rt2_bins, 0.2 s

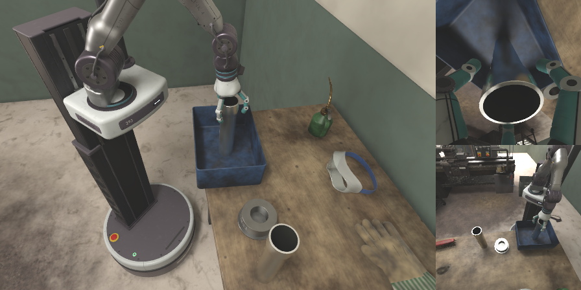R 358 195 205, 9 5 -99, 90 -44 5, 80, tips 0 -47 123, 41 23 123, -40 23 123. Camera 658 -337 724, -35 56 -75, 83 56 3

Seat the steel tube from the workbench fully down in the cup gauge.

0 128 128 157 134 121 128 75 128 128 128 128 128 128 128 128 128
